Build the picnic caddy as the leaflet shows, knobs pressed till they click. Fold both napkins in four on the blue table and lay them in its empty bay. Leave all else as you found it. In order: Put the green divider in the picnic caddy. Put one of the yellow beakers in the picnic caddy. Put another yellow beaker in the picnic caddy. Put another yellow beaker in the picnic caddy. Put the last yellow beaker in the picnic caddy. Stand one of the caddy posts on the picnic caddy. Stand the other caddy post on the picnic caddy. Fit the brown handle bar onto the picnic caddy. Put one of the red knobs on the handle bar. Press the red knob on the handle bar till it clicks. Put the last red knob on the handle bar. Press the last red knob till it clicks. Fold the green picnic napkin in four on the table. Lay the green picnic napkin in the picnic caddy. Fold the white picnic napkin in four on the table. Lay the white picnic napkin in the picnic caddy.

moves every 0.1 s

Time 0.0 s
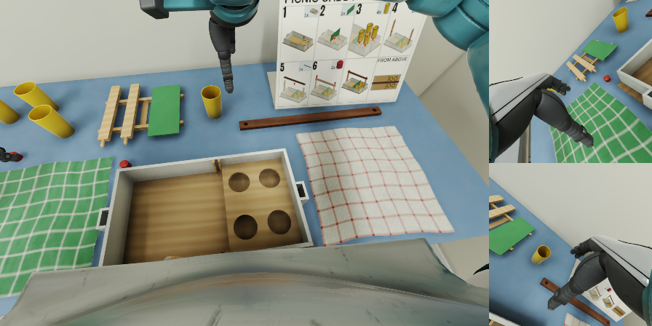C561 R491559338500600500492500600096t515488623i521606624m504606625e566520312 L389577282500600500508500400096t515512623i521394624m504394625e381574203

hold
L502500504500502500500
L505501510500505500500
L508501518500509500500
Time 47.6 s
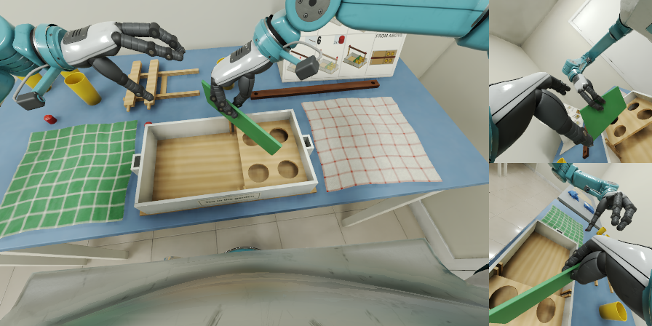C561 R493576323496599489401497510000t498548620i521543621m505560627e588527308 L460558329570571509430571490096t515512623i521394624m504393625e377557265

R500499499496508501500e503493498
R500499499496508500500
R499498500497508501500
R500499500497508501500
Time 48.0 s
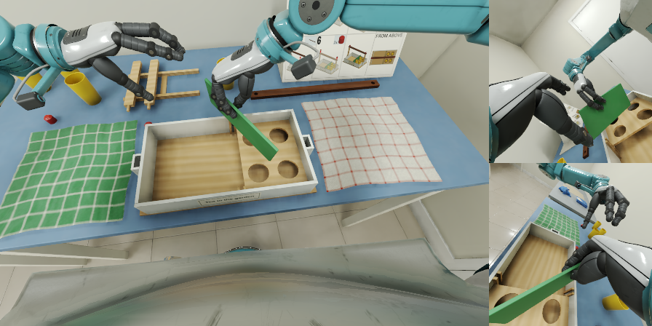C561 R493575323493599484402496522000t498548620i521543621m505560627e589524307 L460558329570571509430571490096t515512623i521394624m504393625e377557265

R500499500496508501500
R500499499496507501500t519524490i499489493
R500500499496507501500
R500500499496508501500
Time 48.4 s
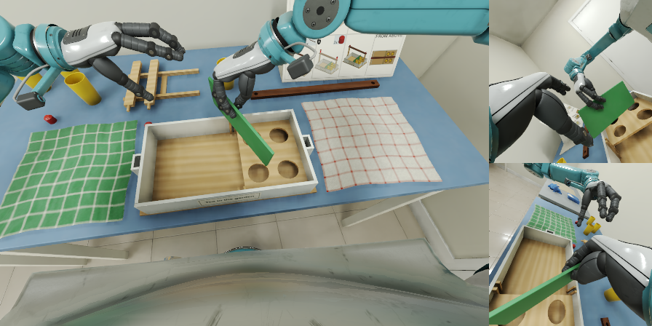C561 R493575322489597480406497533000t498548620i520543620m505560627e591524306 L460558329570571509430571490096t515512623i521394624m504393625e377557265

R500500499496508500500t520524490i500491495
R500501499496508500500
R500501500496508501500
R500501500496508501500i500493496
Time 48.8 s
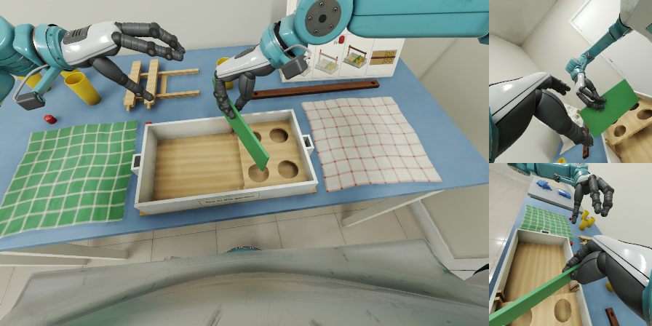C561 R493575322486596475410498544000t497548620i519543620m504560627e592523306 L460558329570571509430571490096t515512623i521394624m504393625e377557265

R501502499496508501500
R500502499497507501500i500491495
R500502499497507501500i497486491
R500502499496508501500
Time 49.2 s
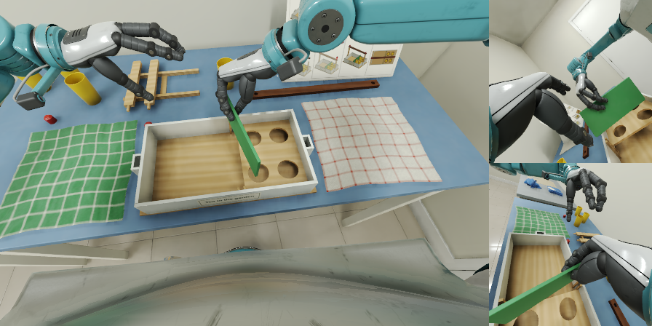C561 R493576321481594472416499554000t498548620i520542620m504560627e593523305 L460558329570571509430571490096t515512623i521394624m504393625e377557265

R500502499496508501500i499491494
R500502499496508501500i500494496m501484492
R500502500496508501500
R500502500496507501500e501496499
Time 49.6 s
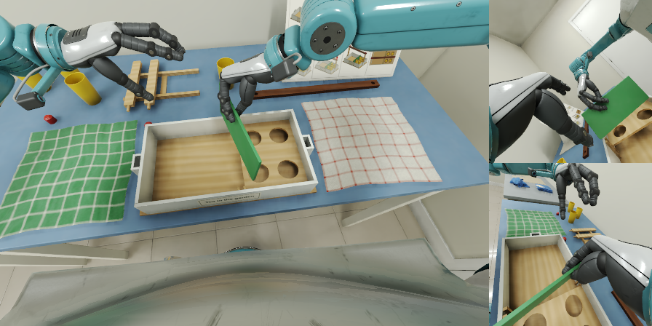C561 R493577321476592469423502564000t498549619i519541619m507560627e594523305 L460558329570571509430571490096t515512623i521394624m504393625e377557265

R500503499497507500500t520524489i500495497m498484492
R500503499497507500500
R500501499497505501500
R501501500498503501500
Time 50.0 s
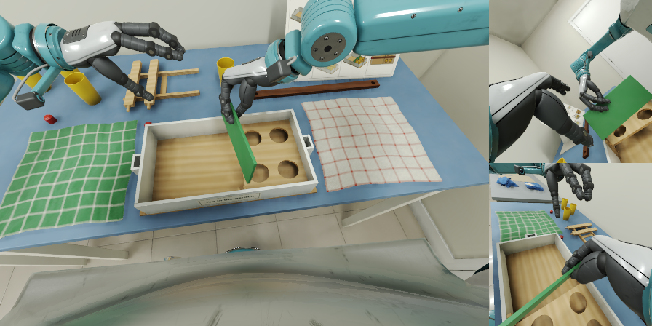C561 R492578320472590467430504571000t498549619i520541619m507560627e594522305 L460558329570571509430571490096t515512623i521394624m504393625e377557265

R501500500499502500500
R500500500
hold
hold
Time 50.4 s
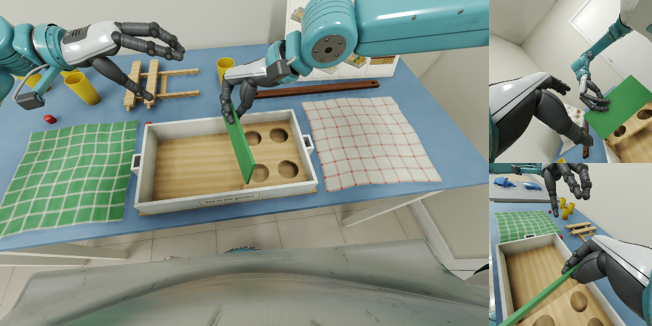C561 R492578320472590467431505572000t498549619i520541619m507560627e594522305 L460558329570571509430571490096t515512623i521394624m504393625e377557265

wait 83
R500500500500501499500
R500501500
R500502500501502498500
R500502500501503498500
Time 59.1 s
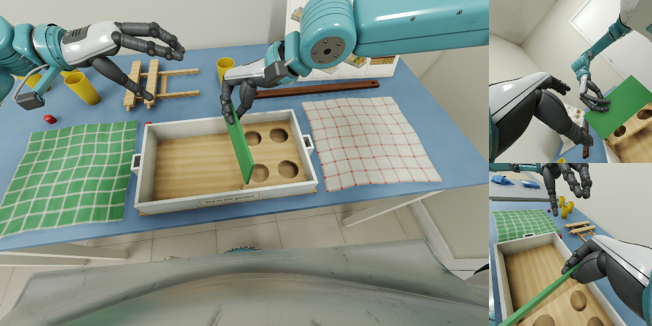C561 R493578321473591468432506574000t498549619i520541619m507560627e593521305 L460558329570571509430571490096t515512623i521394624m504393625e377557265

R499501500500504498500
R499502500500503498500
R500502500501503497500
R500502500501503497500
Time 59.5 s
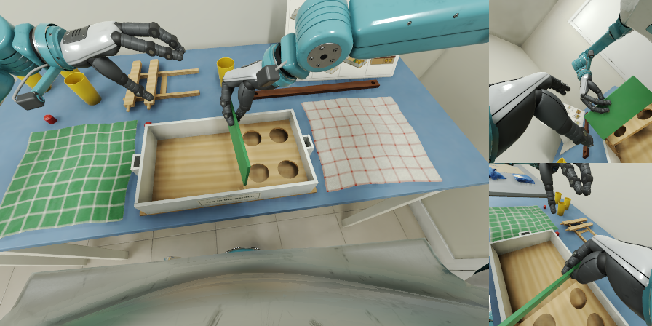C561 R492579321474592470436508577000t498549619i520541619m507560627e592520305 L460558329570571509430571490096t515512623i521394624m504393625e377557265

R500502500500503498500
R499502500500503498500
R500502500500504497500
R500502499501504497500
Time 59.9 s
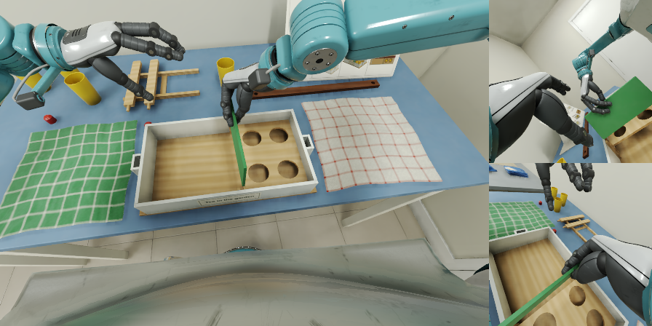C561 R492580321476593471441510580000t498549619i520541619m507560627e590519306 L460558329570571509430571490096t515512623i521394624m504393625e377557265

R499502499501503498500
R500502500500502498500
R500501501500502498500
hold
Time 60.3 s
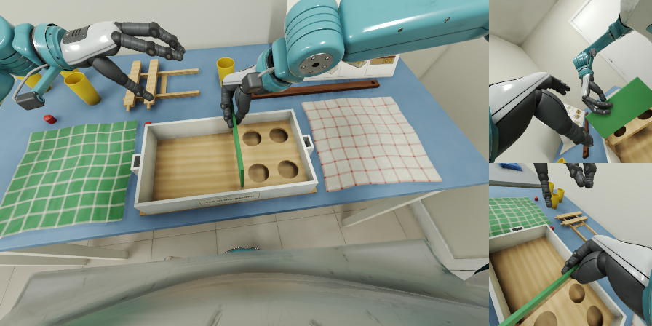C561 R492581321478594473444511582000t498549619i520541619m507560627e588518306 L460558329570571509430571490096t515512623i521394624m504393625e377557265

R500501500
hold
hold
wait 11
R499501500
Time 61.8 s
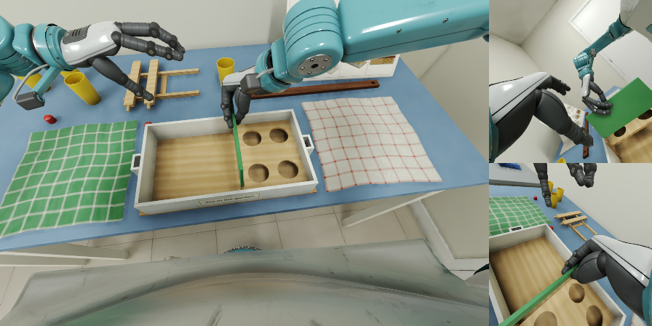C561 R492581321478594473445511583000t498549619i520541619m507560627e588518307 L460558329570571509430571490096t515512623i521394624m504393625e377557265

R499503499
R499505499
R500505500
R500505501
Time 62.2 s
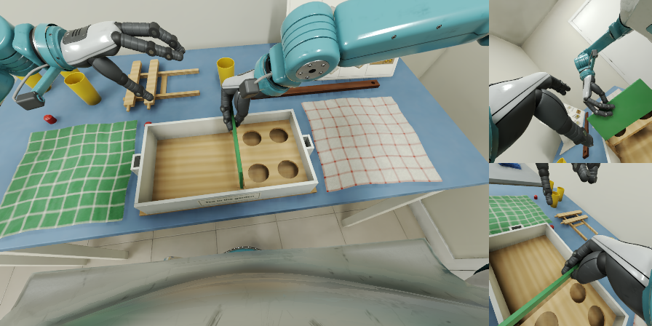C561 R492583321478594473445511582000t498549619i520541619m507560627e588520307 L460558329570571509430571490096t515512623i521394624m504393625e377557265

R500505500
R500505500
R500505500
R500504500
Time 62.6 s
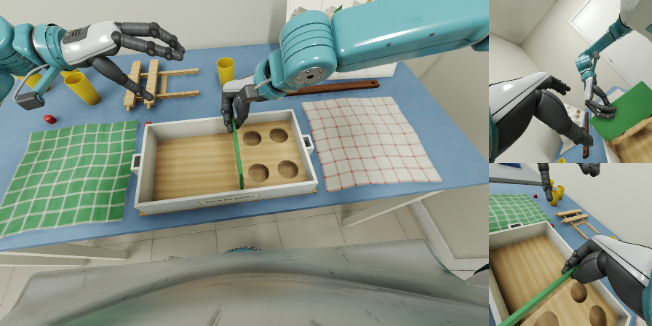C561 R492585321478594473445511583000t498549619i520541619m507560627e588521307 L460558329570571509430571490096t515512623i521394624m504393625e377557265

R500504500
R500505500
R500505500e497501501
R500505500e499498500
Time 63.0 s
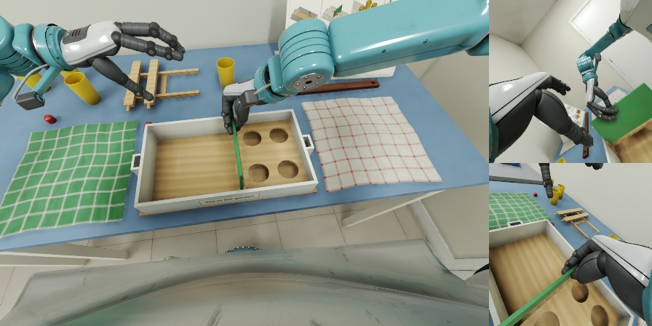C561 R492587321478594473445511583000t498549619i520541619m507560627e587522308 L460558329570571509430571490096t515512623i521394624m504393625e377557265

R500505500e500500500
R500505500e498504501
R500506499
R500504500
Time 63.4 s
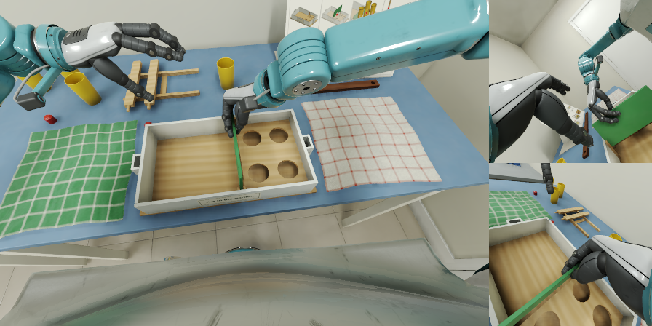C561 R492590321478594473445511583000t498549619i520541619m507560627e587523308 L460558329570571509430571490096t515512623i521394624m504393625e377557265

R500504500
R500505500
R500505500
R500505500
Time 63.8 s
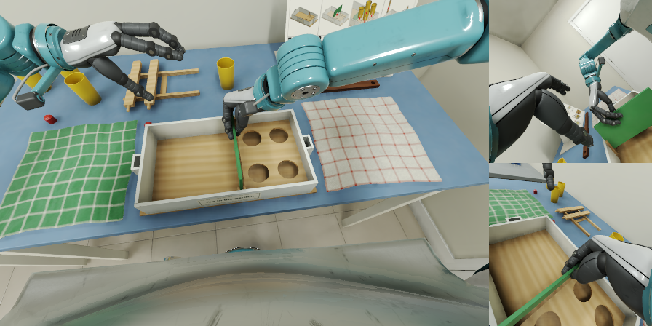C561 R492592321478594473445511583000t498549619i520541619m507560627e587525308 L460558329570571509430571490096t515512623i521394624m504393625e377557265

R500505500
R500505500
R500505500
R500505500
